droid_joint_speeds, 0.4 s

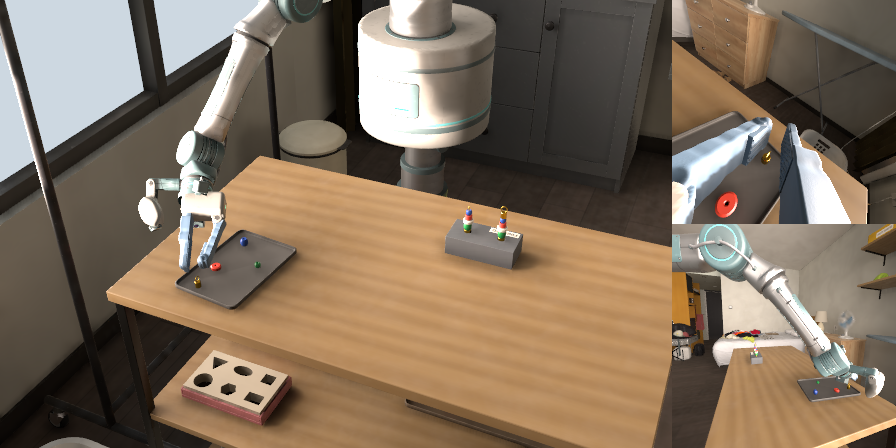R joints 11 82 59 107 40 40, 879 -8 64, 73 48 -48, 57 -82 5, 17. Torso joints 266. Base. Camera 1719 968 989, -67 -49 -56, -58 82 -3

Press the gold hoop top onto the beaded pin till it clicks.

[-0.01, 0.00, 0.00, 0.01, -0.01, 0.00, 0.81, 0.000, 0.000, 0.000, 0.000]
